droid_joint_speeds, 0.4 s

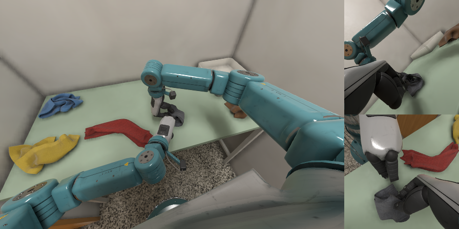R joints 79 23 -77 87 69 -98 -31, 496 -155 852, 1 -66 -75, -2 75 -66, 4, tips 15 34 125, 21 53 126, 4 54 125. L joints 52 10 -88 114 -20 -72 71, 420 -130 862, 46 -30 -84, -71 45 -55, 0, tips 21 -44 80, 17 -47 124, 6 -44 75. Torso joints 258. Base. Head -22 52. Camera 157 -28 1306, 57 -23 -79, -38 -93 0

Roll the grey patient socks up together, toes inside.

[-0.11, 0.19, 0.11, 0.09, 0.13, 0.31, -0.13, 1.00, 0.000, 0.000, 0.000, 0.000, 0.000, 0.000, 0.000, 0.000, 0.000, 0.00, 0.00, 0.00, -0.01, 0.00, 0.00, 0.00, 1.00, 0.000, 0.000, 0.000, 0.000, 0.000, 0.000, 0.000, 0.000, 0.000, 0.002, 0.000, 0.000, 0.000, 0.00, 0.00]
